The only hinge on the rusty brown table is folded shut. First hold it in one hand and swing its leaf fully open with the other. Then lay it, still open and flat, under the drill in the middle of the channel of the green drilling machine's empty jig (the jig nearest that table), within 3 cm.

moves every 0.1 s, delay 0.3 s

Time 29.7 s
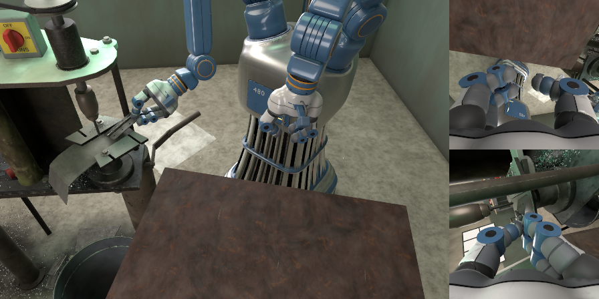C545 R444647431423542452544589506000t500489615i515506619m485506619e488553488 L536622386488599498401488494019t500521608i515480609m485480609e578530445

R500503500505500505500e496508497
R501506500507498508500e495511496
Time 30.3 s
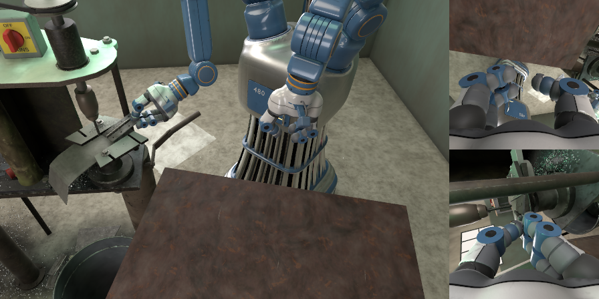C545 R443649431419539456538592511000t500489615i515506619m485506619e485558487 L536622386488599498401488494019t500521608i515480609m485480609e578530445

hold
hold
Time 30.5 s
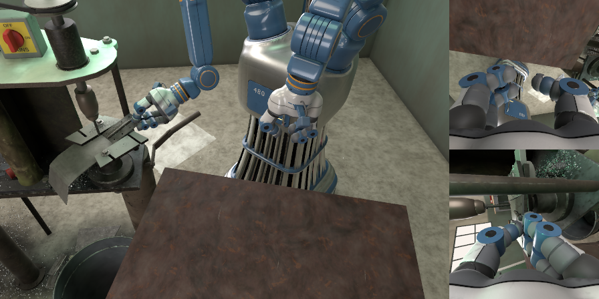C545 R444651431418536456531593518000t500489615i515506619m485506619e484560486 L536622386488599498401488494019t500521608i515480609m485480609e578530445

R500500500t500510494i500494497m500494497
R500501500t500501500i500501500m500501500
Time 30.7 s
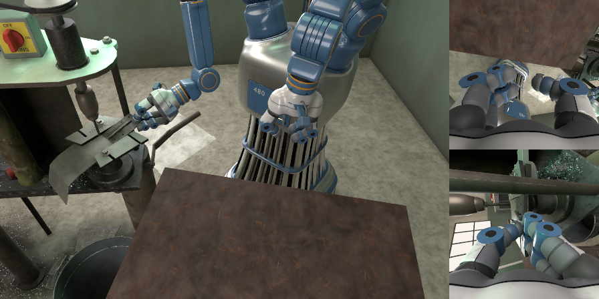C545 R444651431417534456528594520000t500489615i515506619m485506619e485561485 L536622386488599498401488494019t500521608i515480609m485480609e578530445

R500503500t500499500
R500503501t500498500i500501501m500501501
R500504501t500498499i500502501m500502501
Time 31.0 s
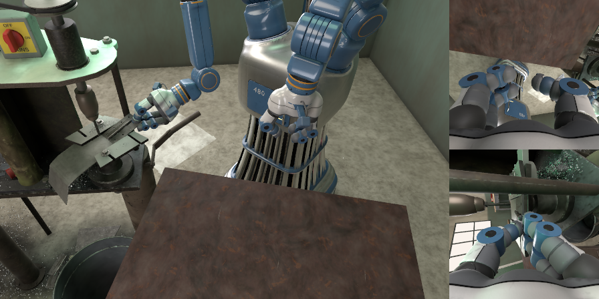C545 R444651431417534455528594520000t500488615i515506619m485507619e485561485 L536622386488599498401488494019t500521608i515480609m485480609e578530445

R500504501t500498499i500503501m500504500
R501503501t500491500i500513496m500513497
